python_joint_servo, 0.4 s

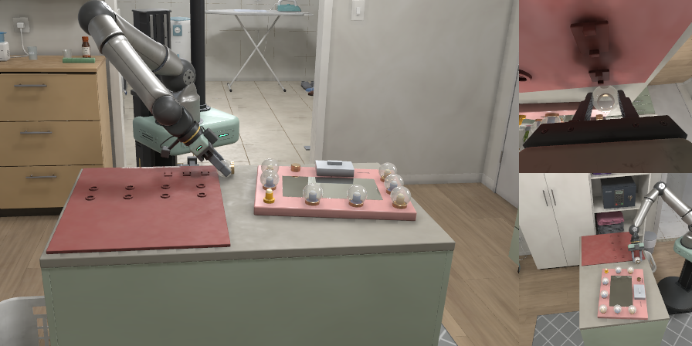R joints 81 55 60 115 -4 33 -89, 493 -132 24, 34 59 -73, -86 51 1, 44. Torso joints 501. Base. Camera 1679 -989 563, -72 60 -35, 63 78 3
arm.servo_j([1.405, 0.953, 1.049, 2.015, -0.075, 0.575, -1.561])
arm.gripper.move(0.044)
torso.move(0.501)
base.move(0.000, 0.000, 0.000)

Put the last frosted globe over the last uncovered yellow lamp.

arm.servo_j([1.388, 0.832, 1.084, 1.969, -0.063, 0.684, -1.506])
arm.gripper.move(0.033)
